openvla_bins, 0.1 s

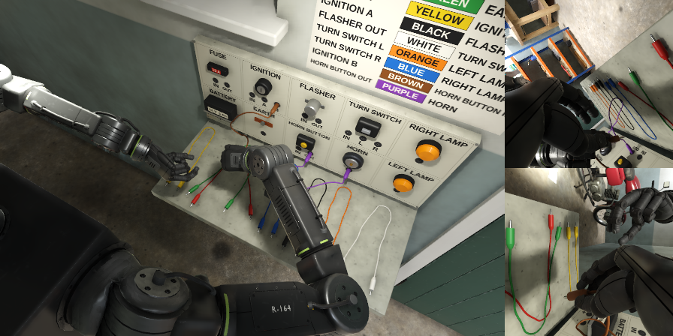R -37 -18 864, 10 -11 99, -99 2 10, 4, tips 13 30 105, 20 47 105, 5 45 105, -9 36 47, -18 35 43. L -155 -10 842, 82 -15 56, -32 -92 24, 22, tips 13 -22 105, 20 -56 106, 6 -56 105, -9 -33 55, -18 -32 50. Base. Camera 868, -1 -54 -84

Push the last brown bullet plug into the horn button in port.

138 130 131 138 143 111 0 128 129 128 128 128 128 128 127 128 128 128 128 128 128 128 131 129 128 128 128 128 68 128 128 128 128 128 128 128 128 128 128 128 128 128 128 128 128 128 128
